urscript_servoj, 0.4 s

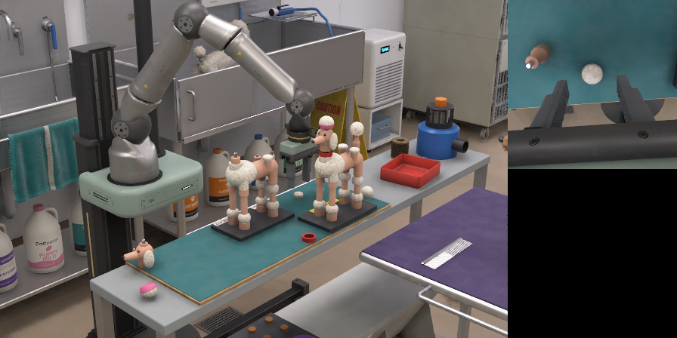R joints -21 28 5 103 -3 49 28, 499 219 62, 0 0 -100, 0 -100 0, 52. Torso joints 484. Base. Camera 1759 -1241 867, -65 66 -37, 72 70 -1
servoj([-0.3734, 0.4907, 0.0923, 1.7947, -0.0589, 0.8601, 0.4955])
rq_move(135)
set_torso([0.484])
set_base([0.000, 0.000, 0.0000])

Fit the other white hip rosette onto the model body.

servoj([-0.3771, 0.5376, 0.0877, 1.8161, -0.0648, 0.7927, 0.5004])
